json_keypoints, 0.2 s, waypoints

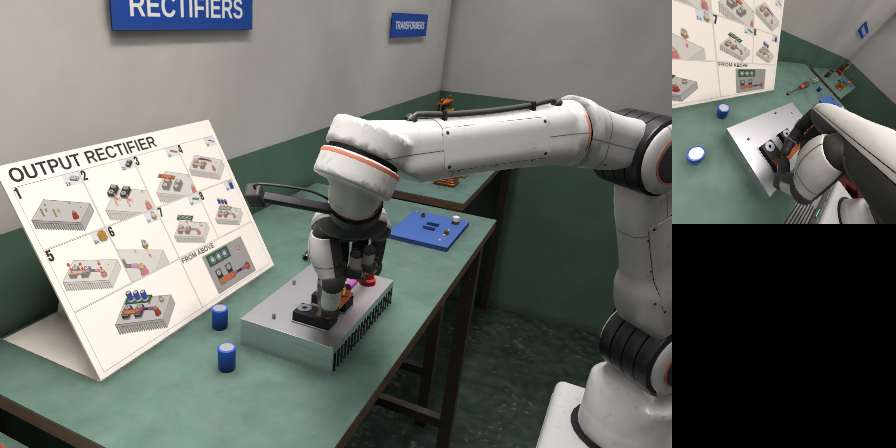R 488 324 75, 2 0 -100, 48 -87 1, 0, tips 23 54 155, 26 79 157, 9 64 89, -14 61 80, -31 60 73. Base. Camera 155 951 476, 43 -83 -36, -87 -48 6
{"arm": {"points": [485.4, 323.3, 194.7, 482.7, 332.3, 74.6, 492.4, 314.8, 74.8], "thumb": [23.3, 53.6, 154.8], "index": [26.1, 78.8, 157.0], "middle": [9.3, 63.9, 88.8], "ring": [-14.1, 60.8, 79.8], "little": [-31.2, 59.6, 72.5]}, "base": [0.0, 0.0, 0.000]}

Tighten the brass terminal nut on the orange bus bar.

{"arm": {"points": [486.4, 324.2, 193.4, 483.4, 333.7, 73.4, 490.3, 314.9, 73.4], "thumb": [23.9, 54.2, 154.3], "index": [26.1, 78.4, 156.6], "middle": [9.3, 63.5, 89.0], "ring": [-14.5, 60.4, 79.8], "little": [-30.4, 59.1, 72.5]}, "base": [-0.6, 0.0, 0.000]}
